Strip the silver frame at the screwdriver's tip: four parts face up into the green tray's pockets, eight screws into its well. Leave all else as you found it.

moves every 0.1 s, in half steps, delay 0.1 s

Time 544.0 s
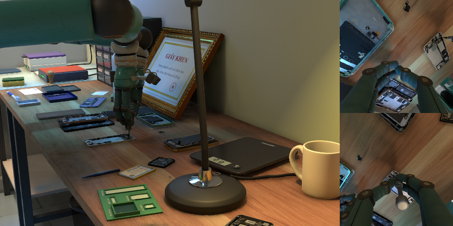C514 R469583557500600500468500405003t500490645i512509646m488512645e470510484 L466587595481595477467472410000t500506645i512496646m488497646e405526628

Rt500520490i500489495m500480491
R500504500t500521489i500488495
hold
hold
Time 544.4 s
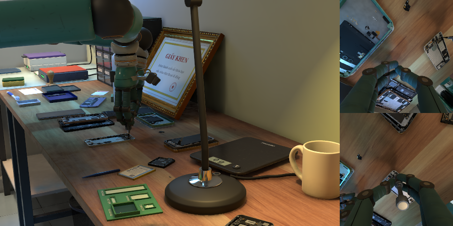C514 R469583557500600500468500405003t500490645i512509646m488512645e470510484 L466587595481595477466472410000t500506645i512496646m488497646e405526628

hold
hold
hold
hold
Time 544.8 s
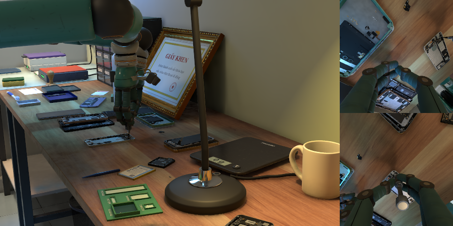C514 R469583557500600500468500405003t500490645i512509646m488512645e470510484 L466587595481595477466472410000t500506645i512496646m488497646e405526628

hold
hold
hold
R500502500
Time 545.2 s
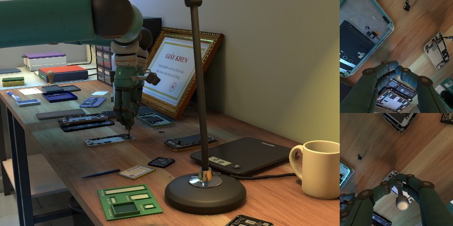C514 R469583557500600500468500405003t500490645i512509646m488512645e470510484 L466587595481595477466472410000t500506645i512496646m488497646e405526628

R500500500
R500498500
R500496500t500518490i500490495m500481491
R500492500t500514493i500493497m500484493
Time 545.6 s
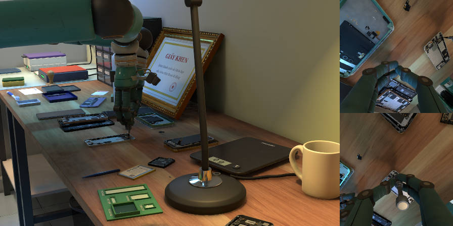C514 R469582557500600500468500405003t500490645i512509646m488512646e470510484 L466587595481595477467472410000t500506645i512496646m488497646e405526628

R500488500
R500486500500506500500
R500492498500542500500
R500496498500580500500
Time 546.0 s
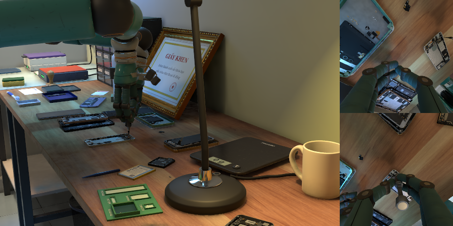C514 R469580557500600500457500410004t500490645i512510646m488512646e470509484 L466587595481595477466472410000t500506645i512496646m488497646e405526628

R500500498500598500500
R500500498500602500500t500517491i500491496m500483492e500494498
R497500496500604500500t500519490i500489495m500481491
R497498496500604500500t500521489i500488495m500479491
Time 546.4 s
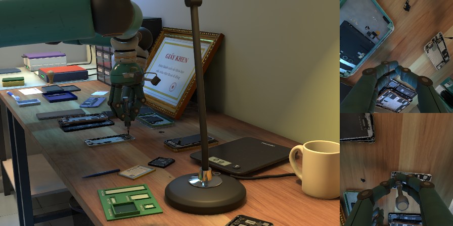C514 R469580557500600500407500463004t500490645i512509646m488512646e470508483 L466587595481595477467472410000t500506645i512496646m488497646e405526628

R498500498502604500500m500479490e500494498
R498500498502604500500
R496500499500604500500
R496500499500602502500e500498500
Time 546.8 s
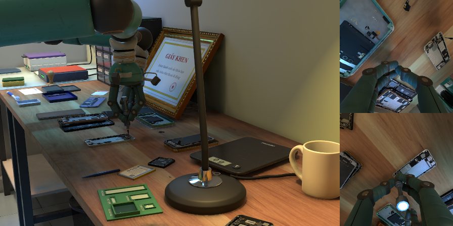C514 R468580556501600500404501528003t500490645i512509646m488512646e470507483 L466587595481595477467472410000t500506645i512496646m488497646e405526628

R496500501500602502500
R498500502500604500500
R498500502500604500500e499492504
R496500503502604500500
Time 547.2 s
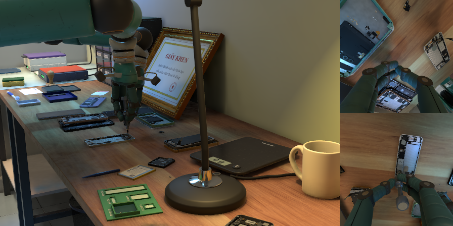C514 R467580556500600499459500591003t500490645i512509646m488512646e470507484 L466587595481595477467472410000t500506645i512496646m488497646e405526629

R498498502502602498500
R498502502500596500500
R498500502500562500500
hold
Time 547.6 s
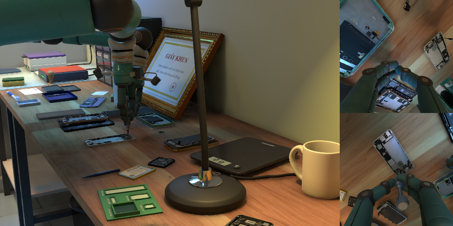C514 R467580557500600500521500598003t500490645i512509646m488512646e470507484 L466587595481595477467472410000t500506645i512496646m488497646e405526628

Rt500518490i500490495m500481491
Rt500514493i500493497m500484493
hold
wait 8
R500500502500544500500e499492506
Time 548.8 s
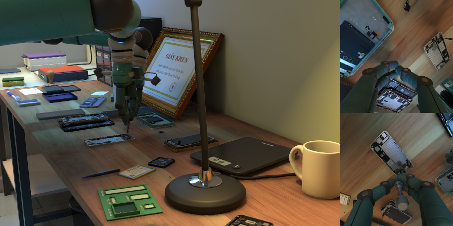C514 R467580557500600500522500598004t500490645i512510646m488512646e470507484 L466587595481595477467472410000t500506645i512496646m488497646e405526628

R500500502500588500500
R501500504502604500500t500516493
R501500504502604500500t500518491i500491496m500482491e499492504
R501500504500604500500t500520489i500489495m500480490
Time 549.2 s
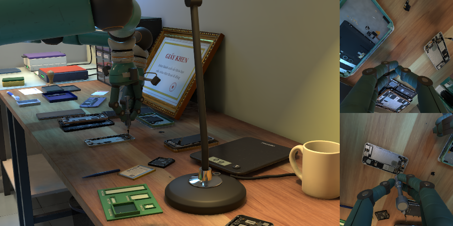C514 R467580558500600500573500568004t500490645i512510646m488512646e470506485 L466587595481595477466472410000t500506645i512496646m488497646e405526629

R501498504500604500500t500521489i500488495m500479490
R502500502502606500500
R504500501502606500500e500496498
R504500499500606500500
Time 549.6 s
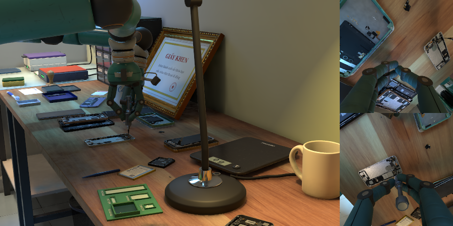C514 R467580558500600500600500497003t500490645i512509646m488512645e469505486 L466587595481595477467472410000t500506645i512496646m488497646e405526628

R502498502500604500500e498490502
R502500500502604500500
R504500499502598500500
R504506499500564500500
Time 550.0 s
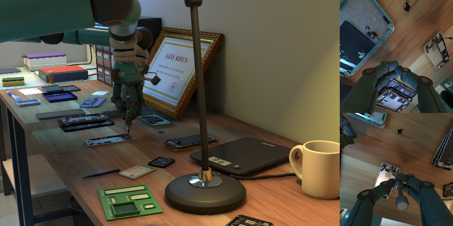C514 R468580558500600500570500429003t500490645i512509646m488512645e469503486 L466587595481595477467472410000t500506645i512496646m488497646e405526628

R502510500
R500512500t500519490i500490496m500481491
R500510500t500514493i500494497m500484493e500500500
R500506500e500498500
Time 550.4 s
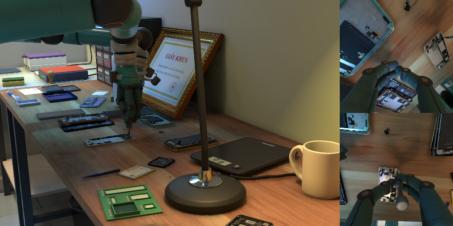C514 R468582558500600500556500417004t500490645i512509646m488512645e469504486 L466587595481595477467472410000t500506645i512496646m488497646e405526628

R500504500e500498500
R500504500
Rt500516492i500492497
R500504500
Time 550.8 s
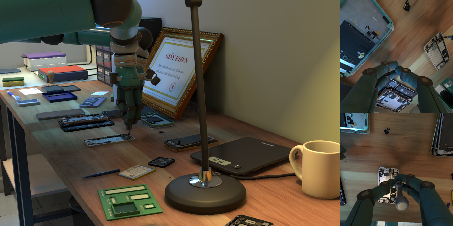C514 R468583558500600500556500417004t500490645i512510646m488512645e469504486 L466587595481595477466472410000t500506645i512496646m488497646e405526629

Rt500518491i500491496m500482491
Rt500520490i500489496m500480491
Rt500521489i500488495m500479490
hold
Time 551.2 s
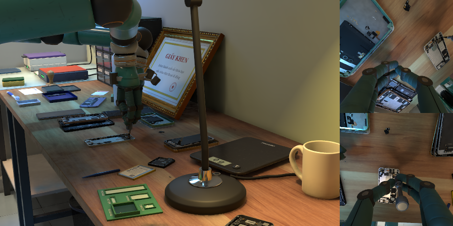C514 R468583558500600500556500417003t500490645i512509646m488512645e469504486 L466587595481595477467472410000t500506645i512496646m488497646e405526629

hold
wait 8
R500498500
R500494500
Rt500519490i500490496m500481491
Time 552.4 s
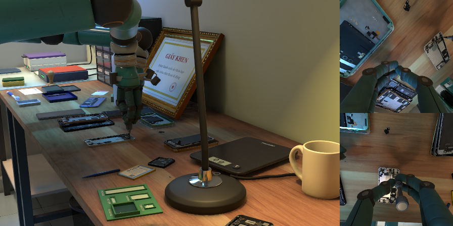C514 R468583558500600500556499417003t500490645i512509646m488512645e469504486 L466587595481595477466472410000t500506645i512496646m488497646e405526629

Rt500514493i500494498m500484493
R500498498
R500500498
Rt500515493
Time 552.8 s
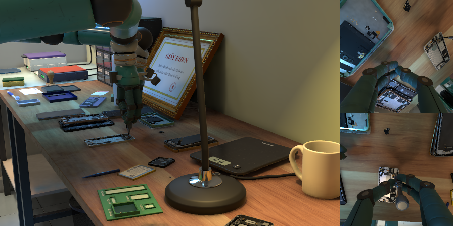C514 R468582558500600500556500417004t500490645i512510646m488512645e469504486 L466587595481595477466472410000t500506645i512496646m488497646e405526629

R498504500
R500504500
R500504500
R500504500
